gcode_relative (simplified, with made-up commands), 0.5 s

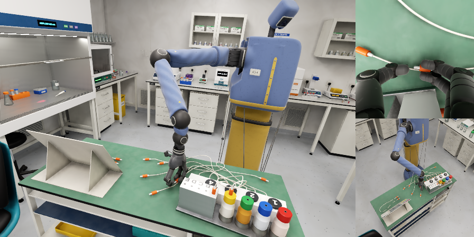R 798 -338 12, 8 -2 -100, -95 29 -8, 24, tips 0 -24 159, 15 22 160, -15 22 160. Base. Camera 1560 -61 718, -86 -32 -38, -37 93 6

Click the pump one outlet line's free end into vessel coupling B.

G91 G1 X-0.8 Y-13.8 Z-0.7 A0.0 B0.0 C0.0 S24.4
